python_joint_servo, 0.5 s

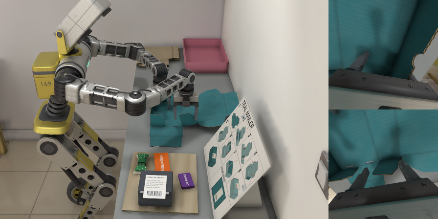R joints 83 21 -80 66 -99 94 -41, 553 -128 63, 1 0 -100, 100 -9 1, 84. L joints 73 20 -80 92 75 -95 156, 439 43 15, -1 0 -100, -100 7 1, 79. Torso joints 330. Base. Camera 380 -1558 1001, 4 85 -53, 100 -5 0
right.servo_j([1.448, 0.371, -1.397, 1.150, -1.733, 1.638, -0.723])
right.gripper.move(0.084)
left.servo_j([1.278, 0.350, -1.394, 1.599, 1.310, -1.653, 2.714])
left.gripper.move(0.079)
torso.move(0.330)
base.move(0.000, 0.000, 0.000)

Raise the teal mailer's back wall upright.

right.servo_j([1.453, 0.474, -1.371, 1.424, -1.669, 1.721, -0.555])
left.servo_j([1.248, 0.325, -1.411, 1.511, 1.335, -1.643, 2.657])
left.gripper.move(0.080)
torso.move(0.328)
